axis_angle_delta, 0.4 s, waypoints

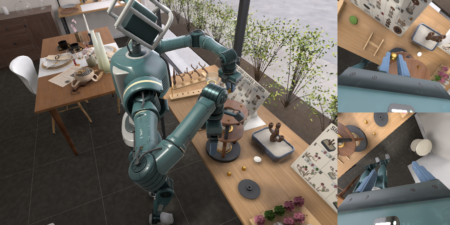R 268 -369 431, 0 0 -100, -12 -99 0, 97. L 481 36 353, 20 13 -97, 53 -85 -1, 20. Base. Camera 97 -899 1053, 4 75 -66, 99 -11 -7

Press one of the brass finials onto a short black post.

right position: 0.0 0.0 0.0; rotation: 0.93 -0.37 -0.03 0.1
left position: 2.6 -8.7 0.2; rotation: -0.12 -0.14 -0.98 2.8; gripper: 1.0
base: 0.0 0.0 0.0
